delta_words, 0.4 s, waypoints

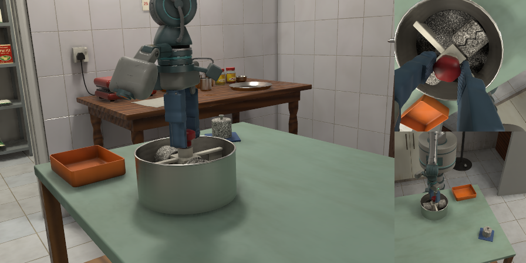R -43 202 745, 0 100 0, -41 0 -91, 42. Camera 1101, -1 24 97, 100 5 0

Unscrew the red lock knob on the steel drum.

R right 10 up 4 near 1 ccw 29 tipright 1 close 17
